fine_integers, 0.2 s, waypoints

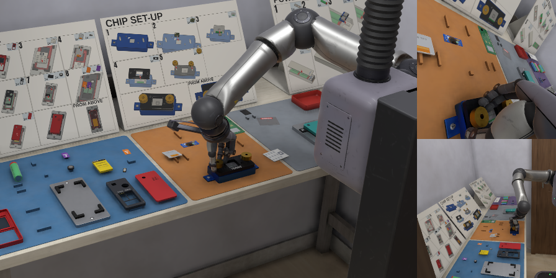R 383 95 39, 0 0 -100, 47 -88 0, 33, tips 12 17 104, 20 62 105, 6 62 105, -8 34 55. Base. Camera -739 948 872, 71 -52 -48, -57 -82 4
38297,9516,3858,-30454,-7639,44,3315,1241,1666,10432,2026,6241,10480,574,6241,10498,-809,3395,5498,0,0,0

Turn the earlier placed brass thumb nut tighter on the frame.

38280,9416,6051,-30308,-7886,-325,3898,1241,1266,10432,2026,6641,10480,574,6641,10498,-827,3374,5496,-6,-18,-2
